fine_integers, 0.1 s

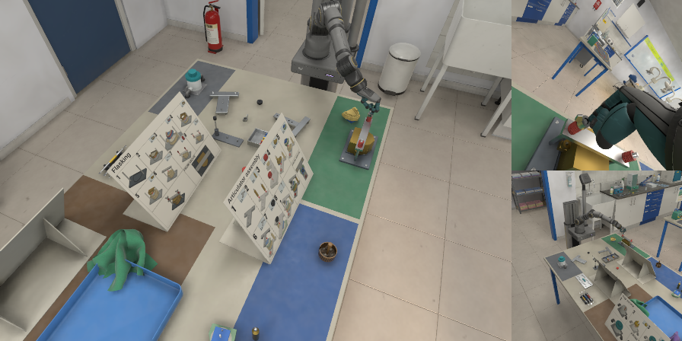R 543 367 146, 4 18 -98, 23 96 18, 0, tips 18 37 68, 14 44 105, 5 36 63. Base. Camera 1676 359 1032, -58 -26 -77, -40 92 -1
54335,36653,14605,3660,30926,2872,0,1805,3709,6776,1383,4373,10540,520,3631,6280,0,0,0

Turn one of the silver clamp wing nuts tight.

55395,35592,14288,3920,30833,2730,0,1857,3697,6804,1583,3173,10040,519,3630,6270,6,-5,-3
